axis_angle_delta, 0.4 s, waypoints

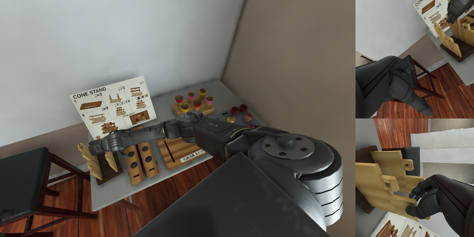R 578 93 168, 69 -4 -72, 6 100 0, 17, tips 13 25 105, 20 54 106, 5 55 105, -9 34 55, -18 33 50. L 377 350 262, 0 0 -100, -100 0 0, 81, tips 13 10 103, 18 -89 104, 3 -89 105, -11 -90 102, -24 -88 86. Base. Head -34 52. Camera 115 -40 774, 51 -35 -78, -57 -82 0

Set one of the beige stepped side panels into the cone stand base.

right position: 0.1 0.0 -0.9; rotation: 0.91 -0.41 -0.01 0.2; gripper: 0.0; thumb: 0.0 0.8 0.0; index: 0.0 -1.0 0.0; middle: 0.0 -0.8 0.0; ring: 0.0 0.0 0.0; little: 0.1 0.0 0.0
left position: 0.0 0.0 0.0; rotation: 0.82 -0.57 0.06 0.1
base: 0.0 0.0 0.0
head: 0.2 0.0
